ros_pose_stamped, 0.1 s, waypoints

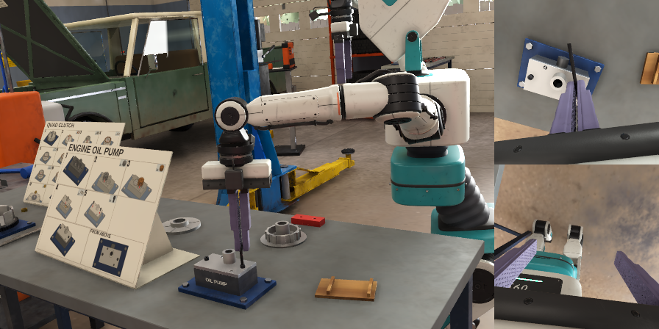R 279 -121 342, 0 0 -100, 0 -100 0, 128. L 382 623 96, 2 5 -100, -98 -19 -2, 4. Base. Camera 21 1529 493, 34 -91 -24, -94 -32 -10
right_pose: {position: {x: 0.2789, y: -0.1213, z: 0.3416}, orientation: {x: -1.000, y: 0.000, z: 0.000, w: 0.000}}
right_gripper: {position: 0.1280}
left_pose: {position: {x: 0.3815, y: 0.6225, z: 0.0958}, orientation: {x: -0.770, y: 0.637, z: 0.008, w: 0.022}}
left_gripper: {position: 0.0040}
base: {forward: 0.0000, left: 0.0000, turn_left: 0.000}

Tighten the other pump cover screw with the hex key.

right_pose: {position: {x: 0.2798, y: -0.1207, z: 0.3416}, orientation: {x: -1.000, y: 0.000, z: 0.000, w: 0.000}}
left_pose: {position: {x: 0.3737, y: 0.6230, z: 0.0963}, orientation: {x: -0.638, y: 0.769, z: 0.004, w: 0.023}}
left_gripper: {position: 0.0000}
base: {forward: -0.0002, left: -0.0001, turn_left: 0.000}
